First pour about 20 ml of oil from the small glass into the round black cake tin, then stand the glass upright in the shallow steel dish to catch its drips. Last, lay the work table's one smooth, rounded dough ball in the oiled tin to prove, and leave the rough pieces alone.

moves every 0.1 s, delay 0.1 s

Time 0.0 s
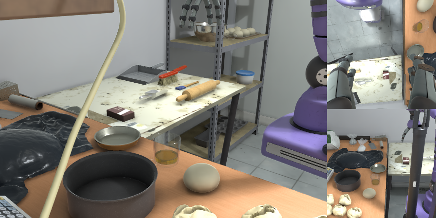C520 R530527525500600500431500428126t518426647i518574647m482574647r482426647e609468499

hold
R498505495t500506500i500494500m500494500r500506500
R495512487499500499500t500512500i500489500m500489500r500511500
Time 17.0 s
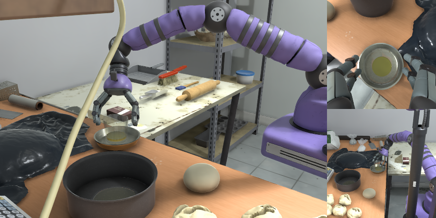C520 R463595489499583444400500501104t519440647i518560647m482560647r482440647e543520517

R519466481505497501500e518461483
R529483471508494501500e520459476
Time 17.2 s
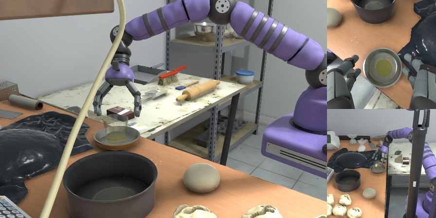C520 R466589487499584446400499500104t519440646i518560647m482560647r482440647e545516516

R534500465510493502500
R536507463511493502500
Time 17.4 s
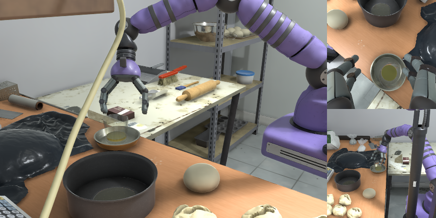C520 R475588478501589454400497493104t519440646i518560647m482560647r482440647e552502508

R537508463511492502500
R537508463511492502500
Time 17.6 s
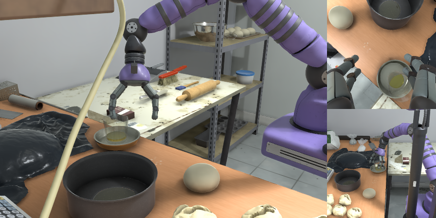C520 R483590470502592461401496487104t519440646i518560647m482560647r482440647e556496502

R537508463511493502500
R536508463511493501500
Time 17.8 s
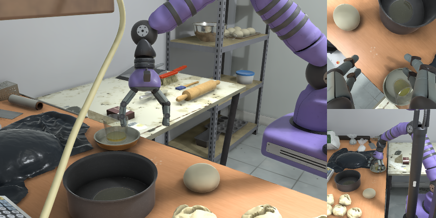C520 R489591464502594467402496483104t519440646i518560647m482560647r482440647e559493499

R536508462511492501500
R536508463511492502500
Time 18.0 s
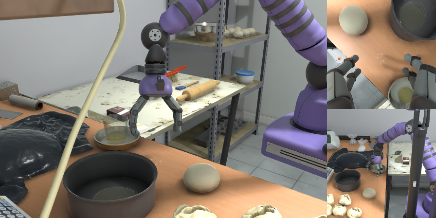C520 R499594454503597478403497475104t519440646i518560647m482560647r482440647e564488489

R537508463512493502500
R537509463512493502500
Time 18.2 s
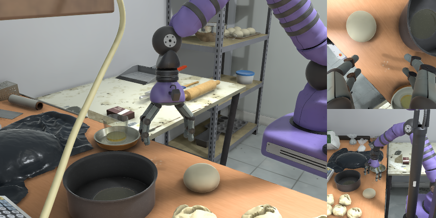C520 R505595448502599484404497471104t519440646i518560647m482560647r482440647e567487485

R536509463510493502500
R533507467508494501500
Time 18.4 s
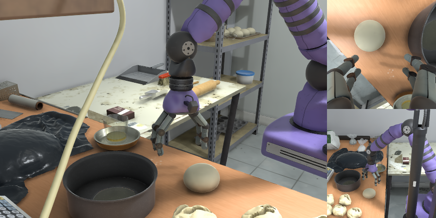C520 R513597440501600493406498466104t519440646i518560647m482560647r482440647e570485478

R528506473505496501500
R520505481503498500500
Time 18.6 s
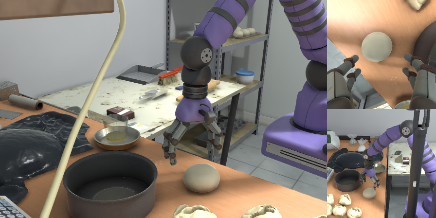C520 R522599432500600499408499461104t519440646i518560647m482560647r482440647e575484470

R512503488
R505501494
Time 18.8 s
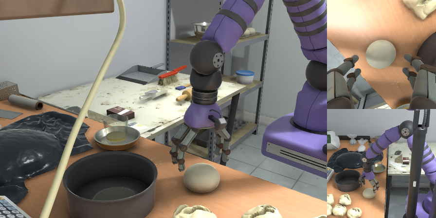C520 R524600430500600500408500461104t519440646i518560647m482560647r482440647e575484468

hold
hold
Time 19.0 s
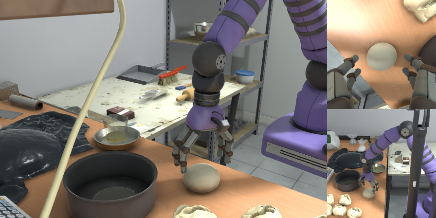C520 R525600429500600500408500461104t519440646i518560647m482560647r482440647e576484468

hold
R501510501
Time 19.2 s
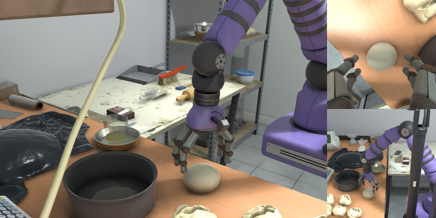C520 R525600429500600500408500461104t519440646i518560647m482560647r482440647e576484468

R501520501t500502500i500498500m500498500r500502500
R501527501
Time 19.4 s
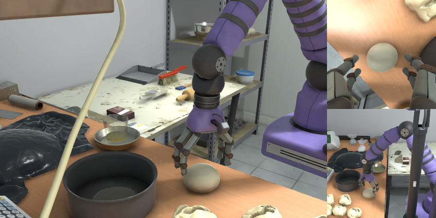C520 R525604429500600500408500461104t519440646i518560647m482560647r482440647e574486467

R501529501t500505500i500498500m500498500r500502500
R501524501t500510500i500493500m500493500r500507500
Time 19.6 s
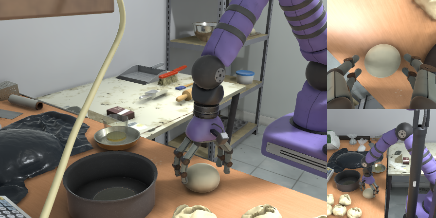C520 R525611429500600500408500461100t519442646i518559647m482559647r482441647e571489465

R501515501t500510500i500488500m500488500r500512500
R501507500t500508500i500488500m500488500r500512500
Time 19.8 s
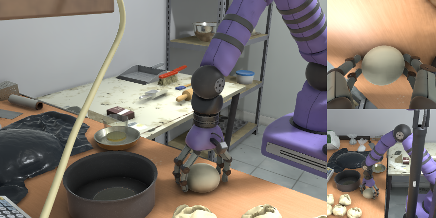C520 R525614429500600500408500461089t519450646i518555646m482555646r482445646e569490464

Rt500505500i500494500m500494500r500505500
Ri500494500m500494500r500506500
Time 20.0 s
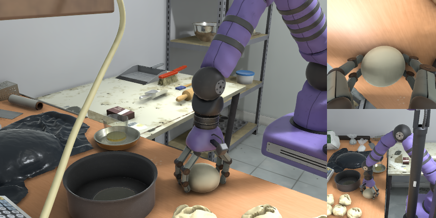C520 R525614429500600500408500461084t519452646i518552646m482551646r482448646e569490464

Ri500494500m500494500r500506500
Rt500499500
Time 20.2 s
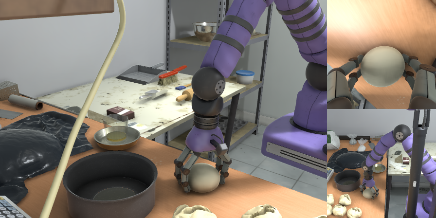C520 R525614429500600500408500461082t519453646i518551646m482550646r482448646e569490464

Rt500501500r500506501
R501502501t500502500
